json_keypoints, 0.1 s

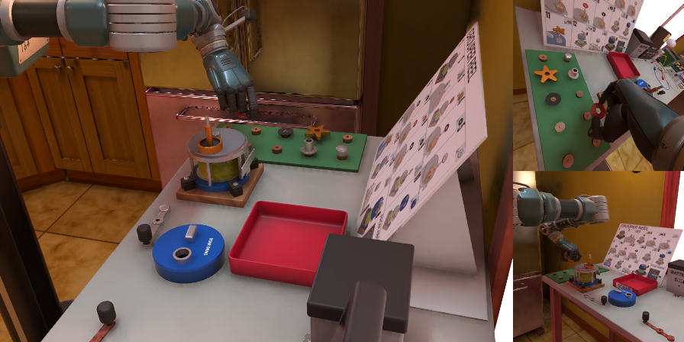R 505 36 83, 8 5 -100, 53 -85 0, 17, tips 17 24 107, 18 68 108, 6 45 64, -10 42 57, -22 41 52. Base. Camera 640 -951 554, -10 85 -52, 99 8 -6
{"arm": {"points": [495.7, 29.7, 202.7, 495.4, 51.7, 83.3, 515.2, 20.0, 83.3], "thumb": [17.2, 24.0, 106.8], "index": [17.6, 67.9, 107.9], "middle": [6.4, 44.8, 63.9], "ring": [-10.0, 41.9, 56.8], "little": [-21.7, 41.5, 51.5]}, "base": [0.0, 0.0, 0.000]}

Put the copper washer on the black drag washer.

{"arm": {"points": [487.1, -8.9, 228.8, 490.3, 6.2, 109.3, 502.1, -12.7, 109.3], "thumb": [17.3, 27.4, 105.1], "index": [18.4, 61.9, 105.6], "middle": [6.4, 44.4, 64.2], "ring": [-10.1, 42.0, 56.6], "little": [-21.2, 41.1, 51.4]}, "base": [-0.1, 0.0, 0.000]}
